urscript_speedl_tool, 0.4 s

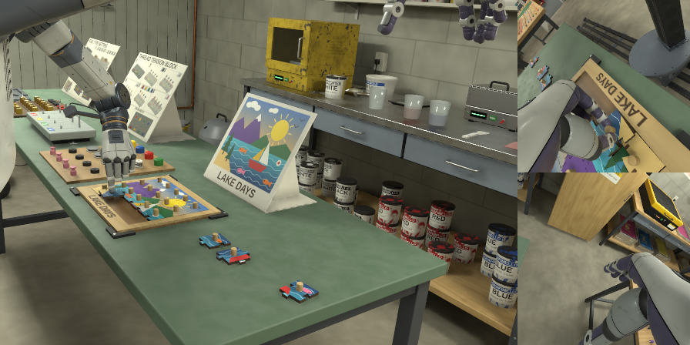R 205 9 629, 0 100 0, 97 0 26, 96, tips 15 -12 123, 21 106 124, 4 106 125, -13 107 122, -28 104 102. L -325 442 1171, 1 100 0, -35 1 94, 2, tips 15 -33 124, 17 -55 125, 6 -45 63, -10 -42 56, -22 -42 51. Camera 478, 2 31 95, 100 -7 0

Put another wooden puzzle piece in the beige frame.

speedl(in_tool([0.000, 0.000, 0.000, 0.00, 0.00, 0.00]), a=5) # right
rq_move(0) # right
set_thumb([0.000, 0.000, 0.000]) # right
set_index([0.000, 0.000, 0.000]) # right
set_middle([0.000, 0.000, 0.000]) # right
set_ring([0.000, 0.000, 0.000]) # right
set_little([0.000, 0.000, 0.000]) # right
speedl(in_tool([0.003, -0.004, 0.003, -0.03, -0.22, -0.20]), a=5) # left
rq_move(255) # left
set_thumb([0.000, 0.000, 0.000]) # left
set_index([0.000, 0.000, 0.000]) # left
set_middle([0.000, 0.000, 0.000]) # left
set_ring([0.000, 0.000, 0.000]) # left
set_little([0.000, 0.000, 0.000]) # left
